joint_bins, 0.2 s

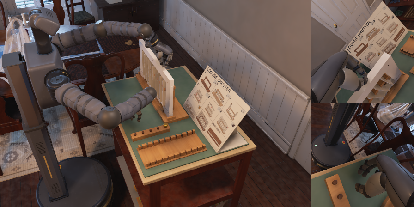R joints 94 66 -107 105 123 -74 -95, 411 -269 112, 7 -2 -100, -56 83 -5, 23, tips 15 28 124, 23 65 126, 6 66 125, -10 40 66, -21 39 59. L joints 106 -12 -85 47 78 -72 38, 631 -173 341, 0 0 -100, -91 41 0, 0, tips 14 -37 123, 19 -48 125, 6 -44 68, -10 -41 61, -21 -40 55. Torso joints 731. Base. Camera 47 -1435 1191, 30 72 -63, 92 -39 -1

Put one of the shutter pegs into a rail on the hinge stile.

118 133 126 117 127 110 98 61 128 128 128 128 128 128 128 128 128 128 128 128 128 128 128 128 128 128 129 128 128 128 0 128 129 128 128 128 128 128 128 128 128 128 128 128 128 128 128 128 128 128
